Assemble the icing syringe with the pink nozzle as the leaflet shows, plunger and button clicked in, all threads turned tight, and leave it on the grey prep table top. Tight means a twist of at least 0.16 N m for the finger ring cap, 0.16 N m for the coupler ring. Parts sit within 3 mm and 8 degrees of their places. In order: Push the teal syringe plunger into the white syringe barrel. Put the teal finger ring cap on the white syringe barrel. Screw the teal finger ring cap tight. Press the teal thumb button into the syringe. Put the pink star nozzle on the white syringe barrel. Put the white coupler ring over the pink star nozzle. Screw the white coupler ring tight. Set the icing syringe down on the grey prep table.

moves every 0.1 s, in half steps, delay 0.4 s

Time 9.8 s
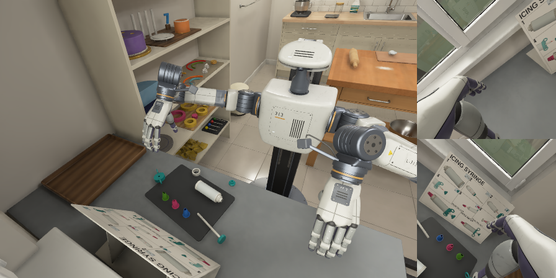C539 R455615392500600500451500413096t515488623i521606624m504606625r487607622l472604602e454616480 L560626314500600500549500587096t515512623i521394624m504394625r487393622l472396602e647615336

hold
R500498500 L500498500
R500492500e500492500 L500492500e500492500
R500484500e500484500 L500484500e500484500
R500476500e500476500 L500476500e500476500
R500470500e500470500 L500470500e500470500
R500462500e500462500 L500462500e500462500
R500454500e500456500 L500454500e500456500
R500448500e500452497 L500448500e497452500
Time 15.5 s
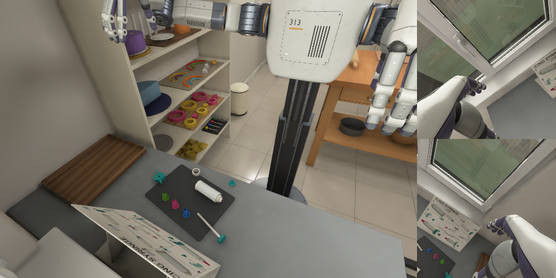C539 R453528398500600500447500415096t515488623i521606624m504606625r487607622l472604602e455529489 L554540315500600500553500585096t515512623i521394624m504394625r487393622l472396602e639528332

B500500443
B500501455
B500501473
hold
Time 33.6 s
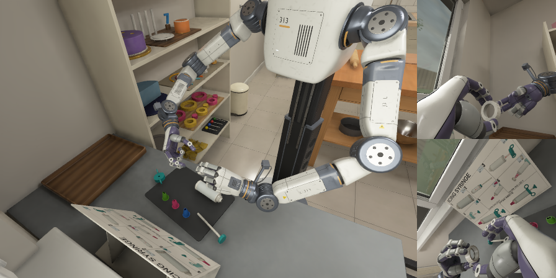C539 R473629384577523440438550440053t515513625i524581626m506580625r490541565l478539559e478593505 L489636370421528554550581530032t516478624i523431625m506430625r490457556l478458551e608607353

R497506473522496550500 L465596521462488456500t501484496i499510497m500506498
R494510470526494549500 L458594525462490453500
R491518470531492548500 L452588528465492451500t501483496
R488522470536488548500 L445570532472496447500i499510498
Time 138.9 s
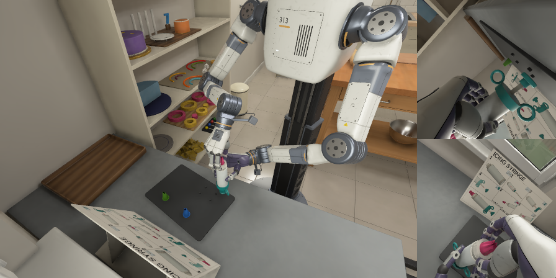C539 R503645388503600500429502429032t514523624i524570625m507570625r490542556l478542551e503615483 L504664388445496417583495445036t515480624i521429625m504429626r488428621l472432609e598614368

R499500501500500500500
Rt502512498i499494499m500495499
Rt500502500i500499500m500499500
Rt499498500i500502500m500502500r500499500
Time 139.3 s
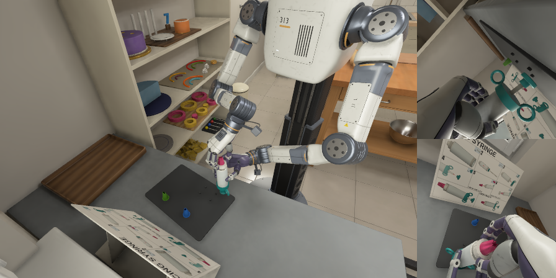C539 R504645388501600500413501451032t514523624i524570625m506570625r490542556l478542551e508617480 L504664388445496417583496445036t515480624i521429625m504429626r488428621l472432609e598614368

Rt500496500i500504500m500504500
Rt500495500i500506500m500506500r500499501l500499501
Rr500499504
Rt500498500i500502500l501498505
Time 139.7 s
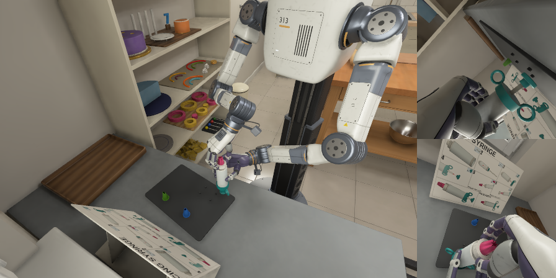C539 R503645388501600500413501451033t515522625i524570625m506570625r490543556l478542551e508617480 L504664388445496417583495445036t515480624i521429625m504429626r488428621l472432609e598614368

Rr500499507l501499504
hold
Rr500499504l500500502
R500500500500484500500
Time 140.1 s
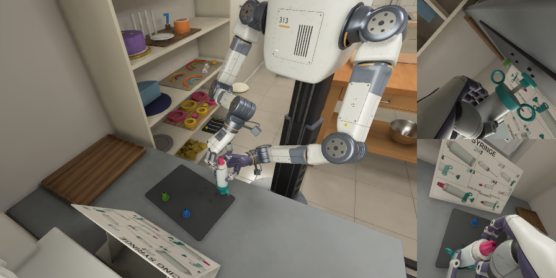C539 R503645388501600500413501451044t515517625i524576625m506576625r490541558l478541552e508617480 L504664388445496417583495445036t515480624i521429625m504429626r488428621l472432609e598614368

R500500500500442500500r500500502l500500502
R500500500499404499500e420460561
R499498501499386499500l500500502
R499498501497384497500l500500502
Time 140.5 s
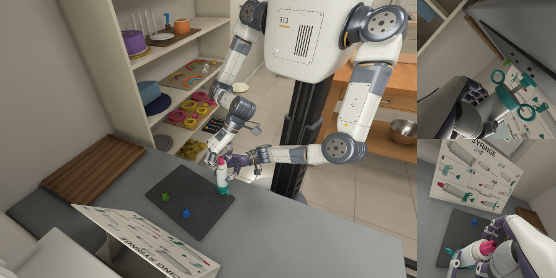C539 R503645388501600500413501451044t515517625i524576625m506576626r490540564l479540556e508617480 L504664388445496417583495445036t515480624i521429625m504429626r488428621l472432609e598614368

R500498500497382497500
R501500499497386497500
R500498500496390498500
R500498500496396496500e449436468 Lt501468490i499516496m499508497l501501499
